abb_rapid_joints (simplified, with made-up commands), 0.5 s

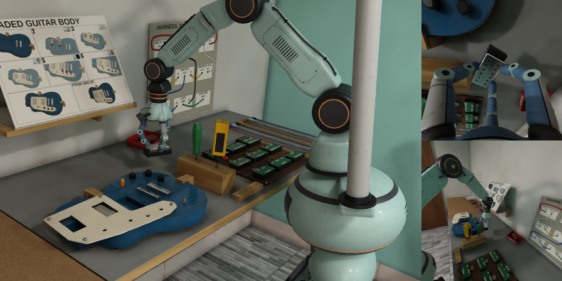R joints 10 36 93 1 44 35, 523 -91 62, 0 0 -100, 70 -72 1, 40, tips 0 -33 147, 20 14 146, -22 14 145. Torso joints 290. Base. Camera 53 1299 626, 19 -92 -34, -97 -23 7
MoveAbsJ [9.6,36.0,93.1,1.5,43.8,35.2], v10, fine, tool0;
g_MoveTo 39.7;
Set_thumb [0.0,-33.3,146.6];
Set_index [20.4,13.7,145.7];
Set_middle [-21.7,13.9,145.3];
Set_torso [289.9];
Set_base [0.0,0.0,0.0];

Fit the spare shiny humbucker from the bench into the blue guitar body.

MoveAbsJ [-0.7,33.9,97.1,-0.1,41.7,11.7], v200, fine, tool0;
g_MoveTo 24.7;
Set_thumb [0.0,-20.7,142.4];
Set_index [17.4,3.7,142.6];
Set_middle [-19.7,5.8,143.3];
Set_base [0.1,0.0,0.0];
